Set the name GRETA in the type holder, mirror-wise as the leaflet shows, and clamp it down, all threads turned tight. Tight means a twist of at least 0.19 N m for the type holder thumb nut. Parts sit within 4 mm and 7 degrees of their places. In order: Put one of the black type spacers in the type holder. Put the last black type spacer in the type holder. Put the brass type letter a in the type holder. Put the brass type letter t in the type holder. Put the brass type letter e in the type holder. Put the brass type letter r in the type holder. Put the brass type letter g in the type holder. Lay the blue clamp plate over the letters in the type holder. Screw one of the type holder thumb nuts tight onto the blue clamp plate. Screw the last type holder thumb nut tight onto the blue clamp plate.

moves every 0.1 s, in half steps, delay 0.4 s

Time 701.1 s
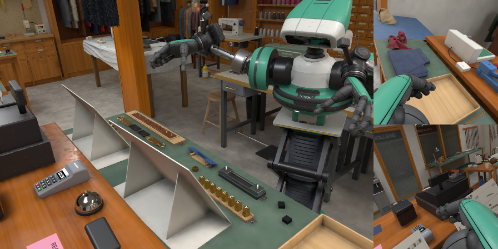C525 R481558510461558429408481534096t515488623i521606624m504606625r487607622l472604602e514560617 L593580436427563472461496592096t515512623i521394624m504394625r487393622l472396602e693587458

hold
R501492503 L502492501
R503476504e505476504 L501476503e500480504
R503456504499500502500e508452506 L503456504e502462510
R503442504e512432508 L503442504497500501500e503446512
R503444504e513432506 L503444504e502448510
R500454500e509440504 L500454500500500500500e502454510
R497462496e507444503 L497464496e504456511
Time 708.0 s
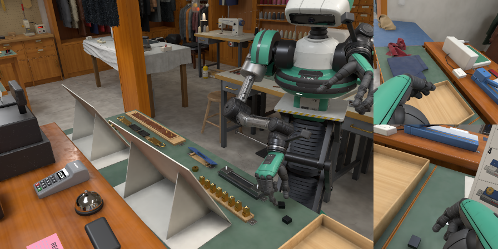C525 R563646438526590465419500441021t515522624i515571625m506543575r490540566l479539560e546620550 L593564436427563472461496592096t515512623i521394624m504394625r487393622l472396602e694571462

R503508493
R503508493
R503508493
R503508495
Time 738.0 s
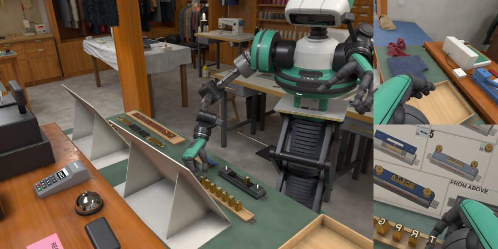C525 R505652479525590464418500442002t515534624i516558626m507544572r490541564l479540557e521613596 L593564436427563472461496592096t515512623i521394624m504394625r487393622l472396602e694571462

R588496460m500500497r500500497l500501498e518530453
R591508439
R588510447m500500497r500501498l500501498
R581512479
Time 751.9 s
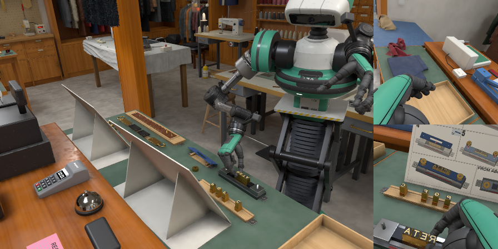C525 R538650482527588461417500444002t515535625i516559625m507545564r490542556l478541551e528621597 L593564436427563472461496592096t515512623i521394624m504394625r487393622l472396602e694571462

Rt501506498i501495498
R498498499t500501500i500499500
Rt500499500i500501500
Rt500498500i500501500
R500500500t500498500i500502500
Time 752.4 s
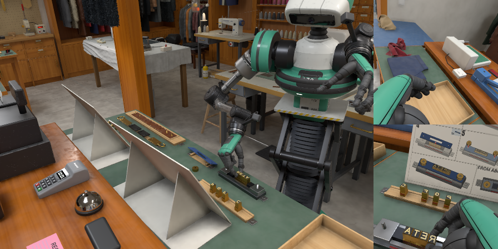C525 R538651482527588461417500444002t515535625i516559625m507545564r490542556l478541551e528621598 L593564436427563472461496592096t515512623i521394624m504394625r487393622l472396602e694571462

Rt500497500i499503500
R500490500t500493500i499506500m500500502r500500503l500500502
R502472501m500497504r500499504l500499503
R488460488i500503500m500499507r500498508l501498506
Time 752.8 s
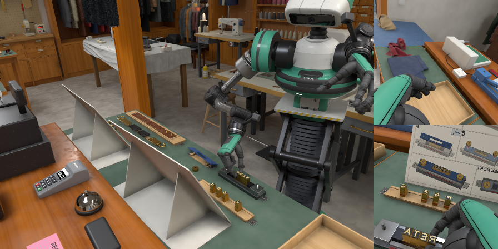C525 R538650482527588461417500444005t515533625i516561625m507545564r490542556l478541551e528621598 L593564436427563472461496592096t515512623i521394624m504394625r487393622l472396602e694571462

R467464467502498501500m500500504r500499506l500499503
R445474443m500500503
R433488430m500500502r500500502l500500502e487488438
R432498430500498500500
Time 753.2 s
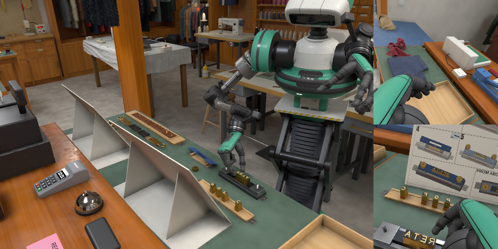C525 R538647482527588460417500444013t514527625i515567625m507543567r490541559l478541553e528620597 L593564436427563472461496592096t515512623i521394624m504394625r487393622l472396602e694571462

R437504437499498502500m499500502
R453514451499498502500m499500502r500500501l500500502
R472528471m500500502
R488538488m500501502
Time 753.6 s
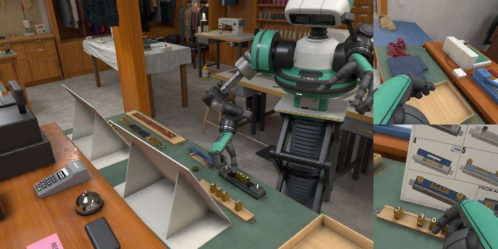C525 R529643472527588462418501443014t514526625i515567625m507543571r490540565l478540556e525619588 L593564436427563471461496592096t515512623i521394624m504394625r487393622l472396602e694571462

R496540498
R500532500
Rl501499500
hold
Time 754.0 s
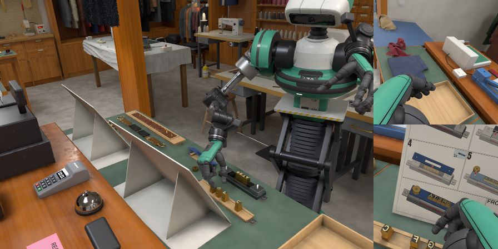C525 R519647461528588462419500442014t514526625i515568625m506543573r491540566l478540559e525618579 L593564436427563472461496592096t515512623i521394624m504394625r487393622l472396602e694571462

hold
hold
Rt501506500i500495500
R497500501
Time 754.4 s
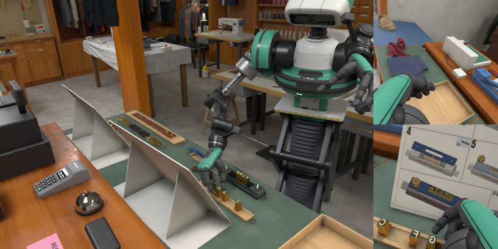C525 R518652461527588462419500442015t514526625i515568625m506544574r491540566l479539559e527619579 L593564436427563472461496592096t515512623i521394624m504394625r487393622l472396602e694571462

Rt500506500i500495500
Rt500505500i500494500
Rt500505500i500495500
Rt500506500i501494500
Rt500503499i500497499
Rt500507497i501493497m500500499r499500499l500501499
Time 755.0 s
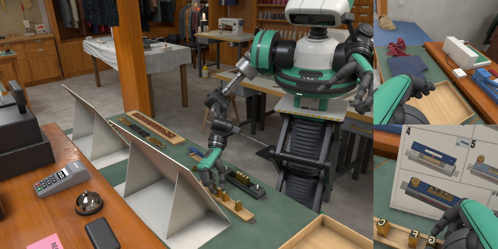C525 R518652461527588462418500442008t515531625i515563626m506544574r491540566l479539559e527619579 L593564436427563472461496592096t515512623i521394624m504394625r487393622l472396602e694571462

Rt501512496i502489496m500500497r500500497l500500497
R500496500t501513496i502488496
R502484501m500500497r500500497l501500497
R505468503m500500497r500500497
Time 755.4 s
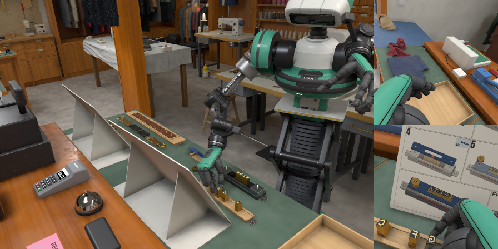C525 R518652461527588462418500442003t515534625i516559626m506544574r491540566l479539559e527619579 L593564436427562472461496592096t515512623i521394624m504394625r487393622l472396602e694571462

R521460517m500500497l501501498
R536460535m500500497r500500497l500500498
R530472563
R515486580500498500500t502512496m500500497r500500497l500500498e481482577
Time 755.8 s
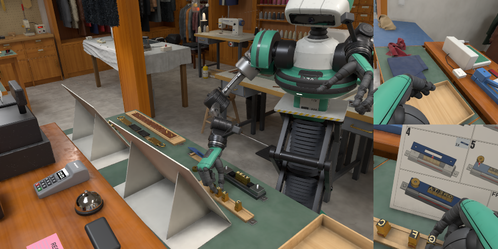C525 R518652461527588462418500442002t515534625i516558625m506544572r491540563l479539557e527619579 L593564436427563472461496592096t515512623i521394624m504394625r487393622l472396602e694571462

R510498580
R519504567
R534508550m500500497r499501499l500501499
R544508534
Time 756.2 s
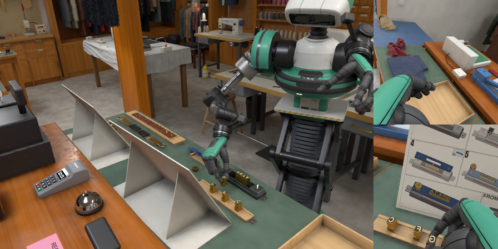C525 R523644466527588461418500442002t515534625i516558625m506544568r491540560l479539554e525618584 L593564436427563472461496592096t515512623i521394624m504394625r487393622l472396602e694571462

R543506525
R535506519m500501499r500501499l500501499
R522504510
R509502504
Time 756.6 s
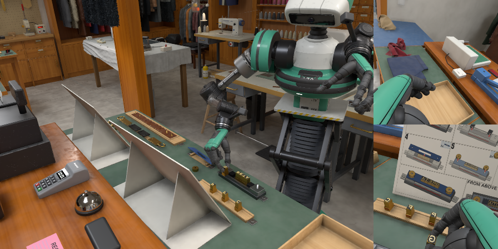C525 R527644482527588462419499441002t515535624i516559625m506544565r490540558l479540552e523615598 L593564437427563472461496592096t515512623i521394624m504394625r487393622l472396602e694571462

Rr500502499
hold
hold
R503500499
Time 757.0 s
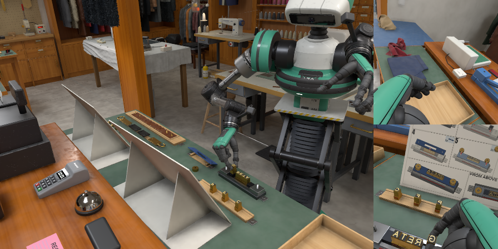C525 R534645486527588462419500441002t515535624i516559625m506545563r490541557l478541551e525616602 L593564436427562472461496592096t515512623i521394624m504394625r487393622l472396602e694571462

R504502497497502496500
R506504496495502496500
R506504496494504495500
R505506498
R503506499496502498500
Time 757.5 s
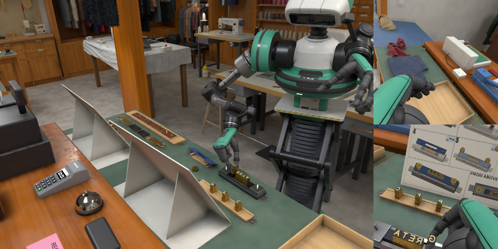C525 R535646486528588462419500441002t515535624i516559625m506545563r490543556l478541551e525616602 L593564436427563472461496592096t515512623i521394624m504394625r487393622l472396602e694571462

R502508501
R502508501500500500500
R501510498502500501500
R501510498504500502500
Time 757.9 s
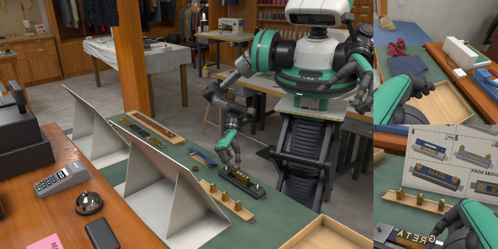C525 R536647485529586459418501443002t515535624i516559625m506545563r490543556l478541551e526618602 L593564436427563472461496592096t515512623i521394624m504394625r487393622l472396602e694571462

R501510498504500502500
R502508501503500504500
R500506500
hold
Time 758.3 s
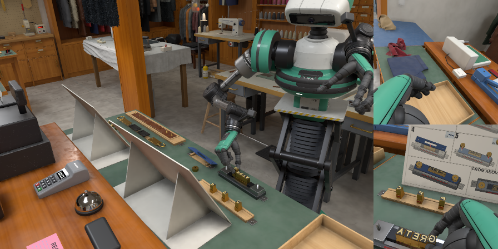C525 R536649485529586459418500443002t515535624i516559625m506545563r490543556l478541551e527618602 L593564436427563472461496592096t515512623i521394624m504394625r487393622l472396602e694571462

hold
hold
R502500501t501509497i501491497
Rt500503499i500497499
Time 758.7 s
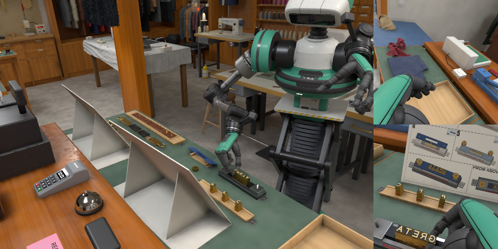C525 R536650485527587460418500443002t515535624i516559626m506545563r490543556l478541551e527619601 L593564436427563472461496592096t515512623i521394624m504394625r487393622l472396602e694571462

Rt500499500i500501500
R500500500t500499500i500501500
Rt500498500i500502500
R500496500t501498500i500502500
R500482500t500495500i499506500m500500502r500499501l500499501
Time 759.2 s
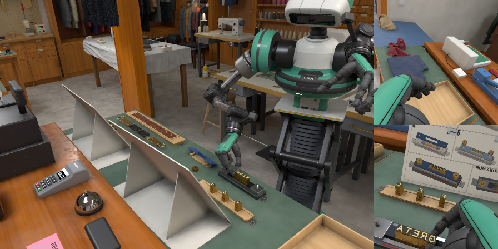C525 R536651485527587460418500443003t515534624i516559626m506545563r490543556l478541551e527619601 L593564436427563472461496592096t515512623i521394624m504394625r487393622l472396602e694571462

R498464504t500494500i499506500m500501504r500499502l501498503e484486497
R486452520m500499505r500498506l501498505
R474452536m500498507r500499504l500499504
R471464542m500498506
R476478535m500500505r500498503l500500502
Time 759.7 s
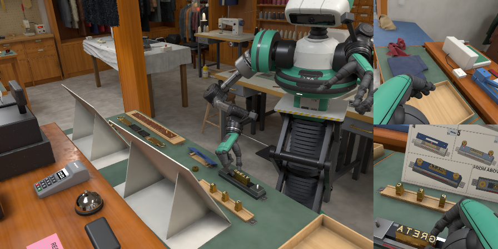C525 R536650485528587460418500443008t515531624i515563626m506545563r490543556l478541551e527619601 L593564436427563472461496592096t515512623i521394624m504394625r487393622l472396602e694571462

R485490522m500500502r500498503
Rm500500502r500499503l501500502
hold
Rr500501501l500500502
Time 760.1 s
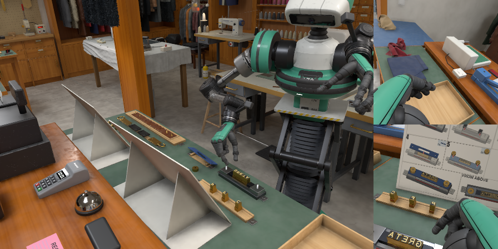C525 R532641490527587460418500443014t515526624i515568626m507543571r490541561l478539556e522612606 L593564436427562472461496592096t515512623i521394624m504394625r487393622l472396602e694571462

Rr500501501
Rt500499500i500502500m499500501
Rt500491502i500511502m499501510
Rt500478502i504524502m498514535
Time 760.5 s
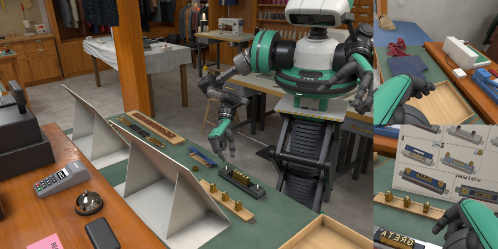C525 R530640493528587460418500443014t515526624i515568626m507543574r490539564l479539558e521609610 L593564436427563472461496592096t515512623i521394624m504394625r487393622l472396602e694571462

Rt500469500i507531499m498537547r500500501
Rt500471496i507525496m499558537
Rt500482496i505514496m502544515
Rm502528502
hold
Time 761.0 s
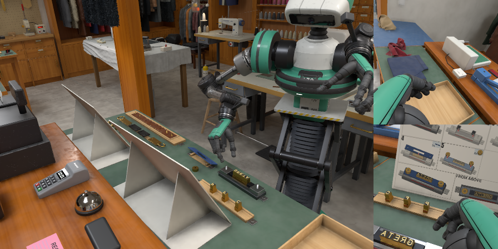C525 R530640493528587460418500443023t515521626i515575627m506543581r490540565l478539559e521609609 L593564436427563472461496592096t515512623i521394624m504394625r487393622l472396602e694571462

Ri501504499
hold
hold
R499500502502500501500t500502501i501500500
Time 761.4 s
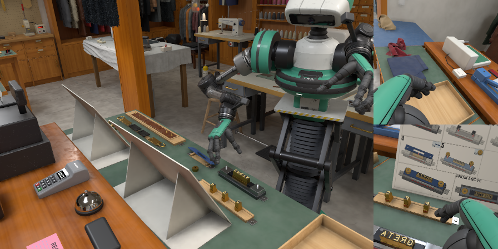C525 R530640493527587460418500443096t515489623i523602626m506601625r490540566l478539559e521609609 L593564436427563472461496592096t515512623i521394624m504394625r487393622l472396602e694571462

R490500515505500503500t500512502i500493501m500494500
R478502532510500507500t500517502i500488501m500489500
R464504552519500511500m500488500
R452506568525500517500t500509500i500495499m500488500
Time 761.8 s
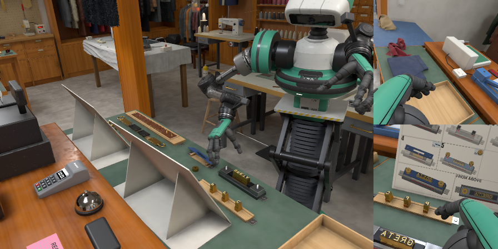C525 R530640493527587460418500443096t515488623i523604625m506606625r490540566l478539559e521609609 L593564436427563472461496592096t515512623i521394624m504394625r487393622l472396602e694571462

R444504580529500518500t500509500i500494499m500488500
R442506583528500520500t500504500i500491500m500489500e476396542
R442506585530502521500t500503500i500491500m500495500e476378533
R443508581531502519500t500502500i500497500m500497500
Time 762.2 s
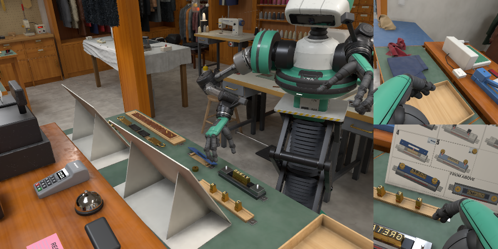C525 R526640499523591466418500443076t515503625i524592627m506596625r490540566l478539559e519604613 L593564436427562472461496592096t515512623i521394624m504394625r487393622l472396602e694571462

R453518571527500517500i500498500
R463532553523500513500
R477540533514500509500m500498499r500500499
R490540517t501506499i500496499m500496499r500500498l501500498
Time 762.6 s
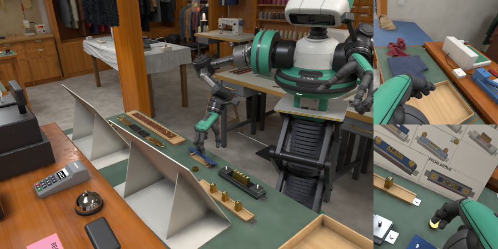C525 R514642516510598485418500443059t515510625i524584626m506583625r490540566l478539559e514584621 L593564436427562472461496592096t515512623i521394624m504394625r487393622l472396602e694571462

R497526507t500500499i500500499m500499500r499500500l501500500
Rt500499500i500500499m500501501r500500501
Ri500502500r500500501l500500501
Rt500499500
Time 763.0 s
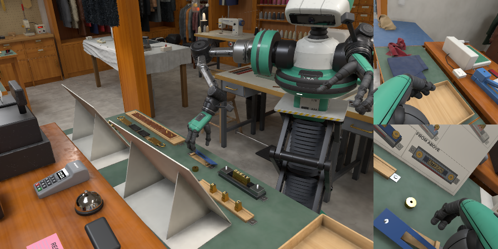C525 R506647527500600500417500444055t515512625i524582626m506581625r490540566l478539559e512571621 L593564436427563472461496592096t515512623i521394624m504394625r487393622l472396602e694571462

hold
hold
R500500500
R499504497
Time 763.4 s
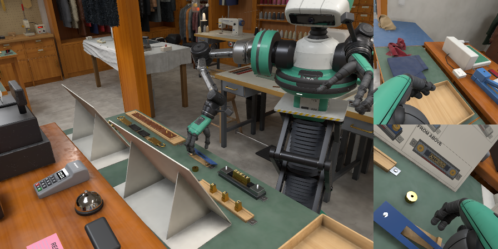C525 R505651528500600500418500443054t515512625i524581625m506581626r490540566l479539559e513573622 L593564436427563472461496592096t515512623i521394624m504394625r487393622l472396602e694571462

R500506496
R501508494
R499508493
R498510495
R500510496
R502510496
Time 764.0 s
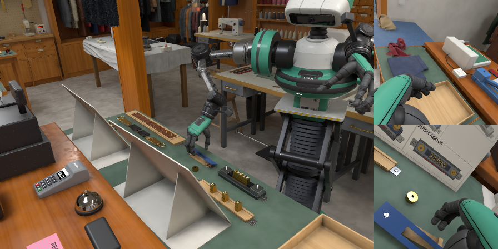C525 R505651528500600500417500444054t515512624i524582625m506581626r490540566l479539559e513575622 L593564436427562472461496592096t515512623i521394624m504394625r487393622l472396602e694571462

R501512498
R500512500
R500512500
R500510500
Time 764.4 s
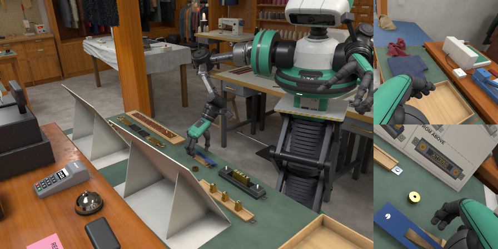C525 R505653527500600500417500444054t515512624i524582625m506581626r490540566l479539559e514581622 L593564436427563472461496592096t515512623i521394624m504394625r487393622l472396602e694571462

R500510500
R500510500
R500512500
R500512500
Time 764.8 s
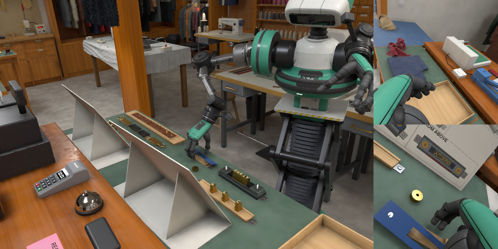C525 R505656526500600500418500443054t515512624i524582625m506581626r490540566l479539559e515584622 L593564436427563472461496592096t515512623i521394624m504394625r487393622l472396602e694571462

R500500500
Rm501501500
R500500500
hold
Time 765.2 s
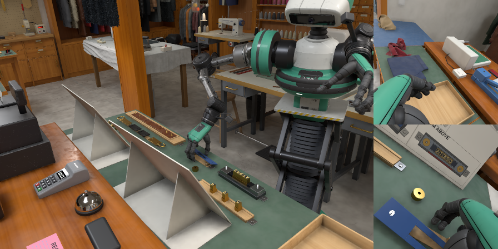C525 R505658526500600500417500444055t515512624i524582625m506580625r490540566l479539559e515586622 L593564436427562472461496592096t515512623i521394624m504394625r487393622l472396602e694571462

hold
hold
R500498500t500503500i500498500m500498500
R498496499t500505500i500495500m500495500
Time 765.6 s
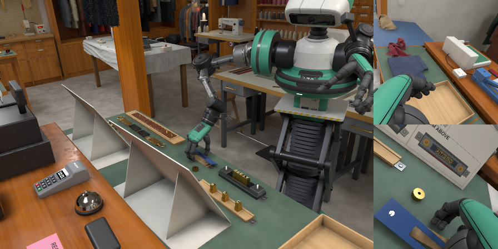C525 R505658526500600500417500444055t515512624i524582625m506581625r490540566l479539559e515586622 L593564436427563472461496592096t515512623i521394624m504394625r487393622l472396602e694571462

R496494498t500505500
R496494498t500504500i500495500m500496500
R495494497t500503500i500499500m500499500
R495494497t500507499i500499500m500498499r500500498l500500498
R495494496r500500497
